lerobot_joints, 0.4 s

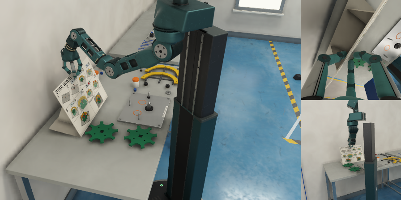R joints 65 51 73 12 -91 163, 338 -510 271, -6 7 -100, -71 70 9, 19, tips 0 -20 153, 14 8 152, -15 8 152. Torso joints 789. Base. Camera 739 900 1053, -45 -70 -56, -85 53 2
{"j1.pos": 65.0, "j2.pos": 51.5, "j3.pos": 73.0, "j4.pos": 11.8, "j5.pos": -91.4, "j6.pos": 163.4, "grip.pos": 13, "thumb_x.pos": 0.0, "thumb_y.pos": -20.1, "thumb_z.pos": 152.8, "index_x.pos": 14.4, "index_y.pos": 8.3, "index_z.pos": 152.0, "middle_x.pos": -14.5, "middle_y.pos": 8.4, "middle_z.pos": 152.3, "t1.pos": 789.0, "forward.pos": 0.0, "left.pos": 0.0, "turn_left.pos": 0.0}

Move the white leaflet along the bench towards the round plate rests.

{"j1.pos": 63.9, "j2.pos": 55.8, "j3.pos": 60.9, "j4.pos": 11.4, "j5.pos": -83.3, "j6.pos": 162.6, "grip.pos": 12, "thumb_x.pos": 0.0, "thumb_y.pos": -18.6, "thumb_z.pos": 152.6, "index_x.pos": 14.5, "index_y.pos": 8.5, "index_z.pos": 152.0, "middle_x.pos": -14.7, "middle_y.pos": 8.8, "middle_z.pos": 152.4, "t1.pos": 789.0, "forward.pos": -0.1, "left.pos": 0.0, "turn_left.pos": 0.0}
